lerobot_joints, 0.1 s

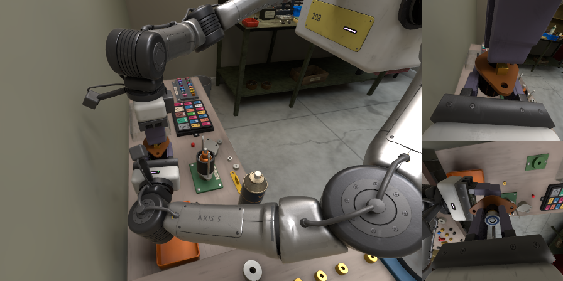R joints 67 -7 -67 63 57 -101 57, 563 107 286, 1 -1 -100, 7 -100 1, 25. L joints 52 31 -75 60 -17 69 -113, 564 102 224, -13 -99 2, -99 13 -2, 43. Torso joints 522. Base. Camera 542 468 591, -21 -69 -69, -96 27 3
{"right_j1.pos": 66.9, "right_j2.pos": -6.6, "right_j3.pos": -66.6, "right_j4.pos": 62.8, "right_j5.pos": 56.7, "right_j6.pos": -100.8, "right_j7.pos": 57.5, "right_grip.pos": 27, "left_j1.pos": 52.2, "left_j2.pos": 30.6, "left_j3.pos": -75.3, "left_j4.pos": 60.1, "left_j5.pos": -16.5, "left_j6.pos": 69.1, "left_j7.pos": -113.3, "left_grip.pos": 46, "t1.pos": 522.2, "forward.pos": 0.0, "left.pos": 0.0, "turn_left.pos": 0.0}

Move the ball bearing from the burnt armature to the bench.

{"right_j1.pos": 67.8, "right_j2.pos": -6.7, "right_j3.pos": -65.8, "right_j4.pos": 63.2, "right_j5.pos": 57.1, "right_j6.pos": -101.9, "right_j7.pos": 65.7, "right_grip.pos": 0, "left_j1.pos": 51.7, "left_j2.pos": 30.4, "left_j3.pos": -75.7, "left_j4.pos": 59.1, "left_j5.pos": -16.9, "left_j6.pos": 69.3, "left_j7.pos": -113.5, "left_grip.pos": 36, "t1.pos": 522.1, "forward.pos": 0.0, "left.pos": 0.0, "turn_left.pos": 0.0}
